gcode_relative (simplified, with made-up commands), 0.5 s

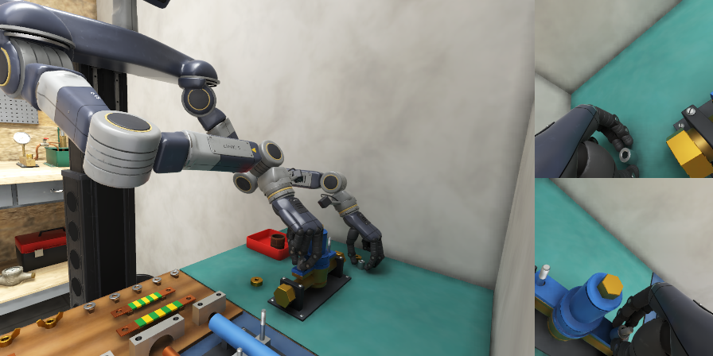R 532 78 85, -1 -5 -100, 99 -14 0, 9, tips 15 34 124, 24 59 125, 6 57 125, -10 42 56, -22 42 51. L 606 323 10, 0 0 -100, -99 13 0, 24, tips 15 -27 124, 24 -66 125, 6 -66 125, -10 -40 66, -21 -39 59. Base. Camera 757 -442 353, -52 84 -16, 84 53 5

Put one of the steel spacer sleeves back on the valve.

T1 G91 G1 X0.1 Y-0.1 Z-1.1 A0.0 B0.0 C0.0 S11.0
T1 M100 (thumb) -0.7 -10.4 2.5
T1 M100 (index) 0.6 4.8 1.2
T1 M100 (middle) 0.3 6.8 2.4
T2 G91 G1 X0.0 Y-0.2 Z-0.8 A-0.1 B0.1 C-0.5 S16.1
T2 M100 (thumb) -0.2 -4.9 0.2
T2 M100 (index) 0.0 5.7 0.0
T2 M100 (middle) 0.0 6.2 0.0
